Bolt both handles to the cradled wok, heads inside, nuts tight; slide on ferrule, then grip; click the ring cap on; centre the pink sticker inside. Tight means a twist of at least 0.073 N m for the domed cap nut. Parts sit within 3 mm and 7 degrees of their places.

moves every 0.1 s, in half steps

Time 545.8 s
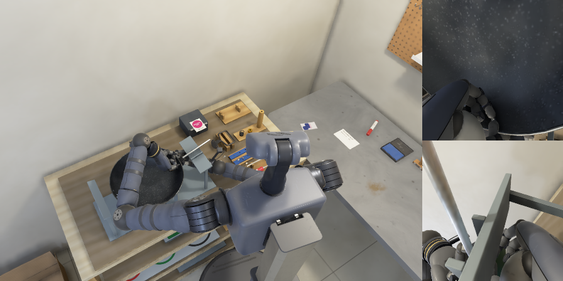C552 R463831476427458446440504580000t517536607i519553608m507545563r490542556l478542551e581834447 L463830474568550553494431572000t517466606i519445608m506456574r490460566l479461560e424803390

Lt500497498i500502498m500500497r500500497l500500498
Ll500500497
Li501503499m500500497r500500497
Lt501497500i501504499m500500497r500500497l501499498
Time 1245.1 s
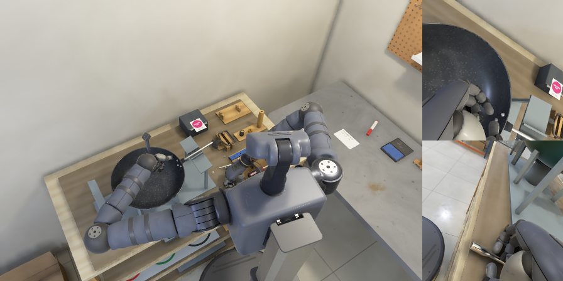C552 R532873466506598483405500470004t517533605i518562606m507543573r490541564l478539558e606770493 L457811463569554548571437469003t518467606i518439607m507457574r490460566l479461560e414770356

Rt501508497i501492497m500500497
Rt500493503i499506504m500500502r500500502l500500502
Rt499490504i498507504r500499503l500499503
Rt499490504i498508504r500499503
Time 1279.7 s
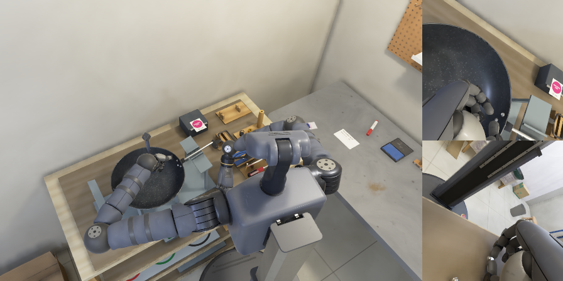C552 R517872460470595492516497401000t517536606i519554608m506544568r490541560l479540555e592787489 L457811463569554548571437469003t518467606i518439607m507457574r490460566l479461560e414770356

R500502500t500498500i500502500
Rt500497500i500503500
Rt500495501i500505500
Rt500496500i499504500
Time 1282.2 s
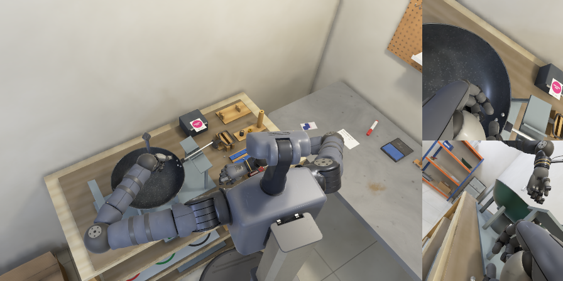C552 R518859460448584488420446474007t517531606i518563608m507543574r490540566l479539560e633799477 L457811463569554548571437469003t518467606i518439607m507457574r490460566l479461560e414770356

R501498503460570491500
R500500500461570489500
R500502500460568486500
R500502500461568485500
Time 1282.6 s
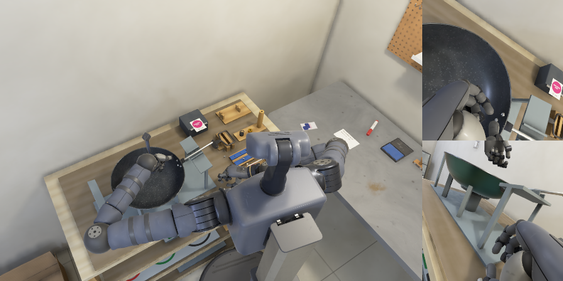C552 R519860461450586488417456533007t517531606i518563608m507543574r490540566l479539560e638803472 L457811463569554548571437469003t518467606i518439607m507457574r490460566l479461560e414770356

R499504502464570482500
R499504502467570481500e470538489
R499506502469570477500
R497506503472570474500
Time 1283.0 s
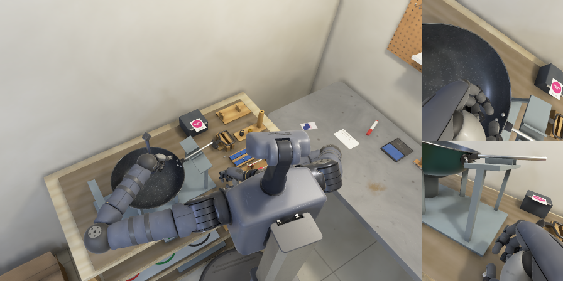C552 R519861461458590490443482580007t517531606i518563608m507543574r490540566l479539560e632811469 L457811463569554548571437469003t518467606i518439607m507457574r490460566l479461560e414770356

R497510501476566471500e423552491
R497514501481558474500e421544491
R497526501490536482500
R497536501497516492500
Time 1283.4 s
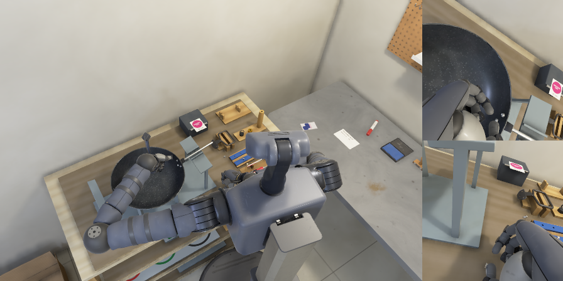C552 R519866461469595491472500596007t517531606i518563608m507543574r490540566l479539560e619821466 L457811463569554548571437469003t518467606i518439607m507457574r490460566l479461560e414770356

R501532503
R501524503
R499514502
hold
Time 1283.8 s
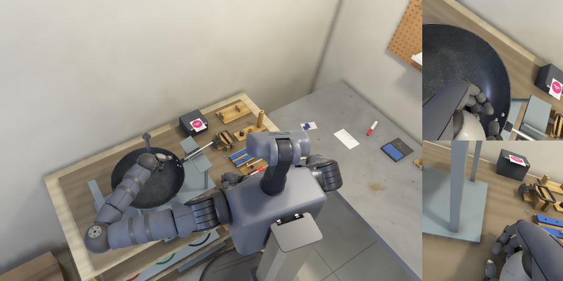C552 R519870461470595492473500596007t517531606i518563608m507543574r490540566l479539560e618823465 L457811463569554548571437469003t518467606i518439607m507457574r490460566l479461560e414770356

hold
hold
R502500501501502498500
R502504501502502495500
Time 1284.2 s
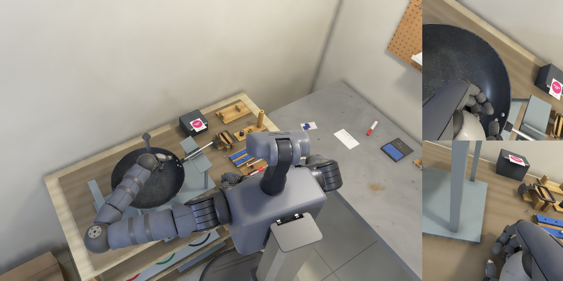C552 R519870461471595493474499597007t517531606i518563608m507543574r490540566l479539560e618823464 L457811463569554548571437469003t518467606i518439607m507457574r490460566l479461560e414770356

R500508500503502493500
R500510500505502494500
R501510498504502495500
R503508499
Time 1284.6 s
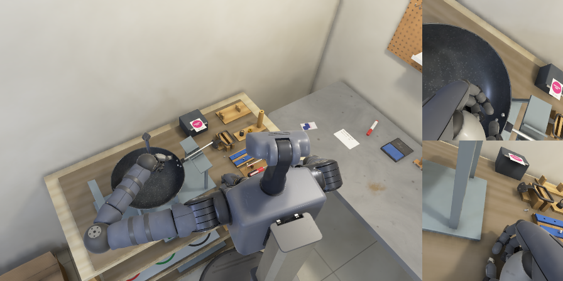C552 R519872461475597496475498597007t517531606i518563608m507543574r490540566l479539560e615824464 L457811463569554548571437469003t518467606i518439607m507457574r490460566l479461560e414770356

R502504501
R500504500
hold
hold
hold
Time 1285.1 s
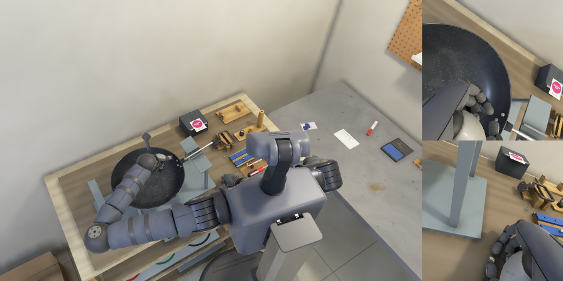C552 R519873461475597496475498597007t517531606i518563608m507543574r490540566l479539560e615824463 L457811463569554548571437469003t518467606i518439607m507457574r490460566l479461560e414770356

R499500502498492499500
R501500503498486499500e508484517
R501502503
R499500502500496500500
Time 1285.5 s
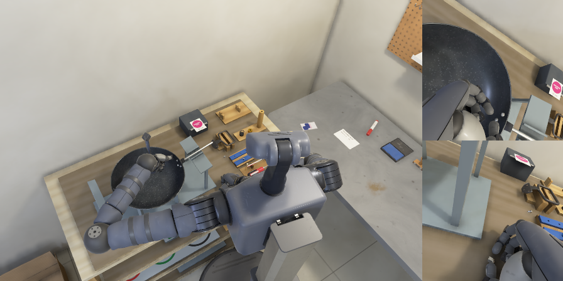C552 R519873462475597494469498595007t517531606i518563608m507543574r490540566l479539560e616822466 L457811463569554548571437469003t518467606i518439607m507457574r490460566l479461560e414770356

hold
hold
Rt500504500i500495500
Rt501505500i501495500
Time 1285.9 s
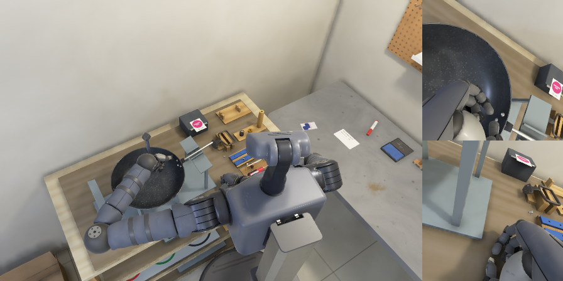C552 R519873461475597493468499595004t517533606i518561608m507543574r490540566l479539560e616822466 L457811463569554548571437469003t518467606i518439607m507457574r490460566l479461560e414770356

Rt500504500i501494500
Rt500502500i501494500
Rt500501500i501495500
Rt500502500
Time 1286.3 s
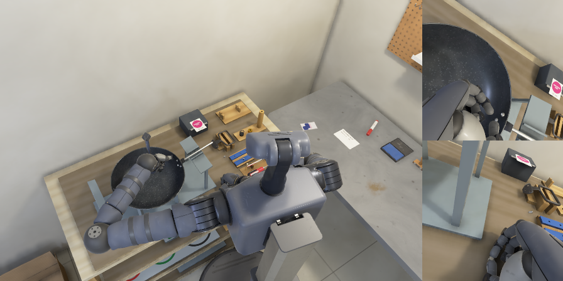C552 R519873462475597493469499595000t518535607i519555609m507543574r490540566l479539560e616822466 L457811463569554548571437469003t518467606i518439607m507457574r490460566l479461560e414770356

Rt500499499i500498498l500500499
Rt500500499i500498498m500500498r500500497l500500497
Rt500501498i500496498m500500497
Rt500503499m500500497r500500497
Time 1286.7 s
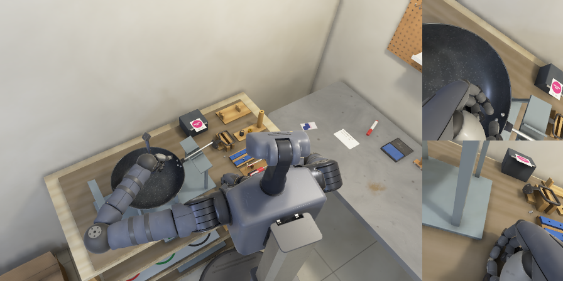C552 R519873461475597493469499595000t517535606i519554607m507543572r490540563l479539557e616822466 L457811463569554548571437469003t518467606i518439607m507457574r490460566l479461560e414770356

Ri500498500m500500497r500500497l500500498
Rm500500497l500500498
Rr500501498l500501498
Rm500501498
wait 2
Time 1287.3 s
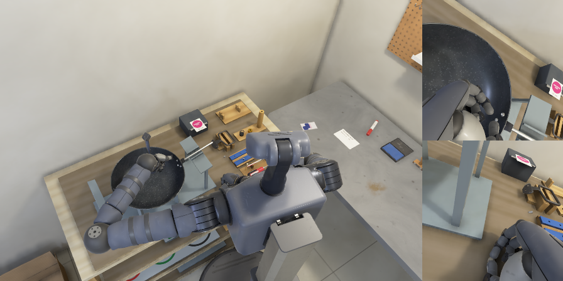C552 R519873461475597493469499595000t517535606i519554608m507544568r490541560l478540555e616822466 L457811463569554548571437469003t518467606i518439607m507457574r490460566l479461560e414770356

R502498501
R500496500
R500494500
R500492500t501502499r500501500
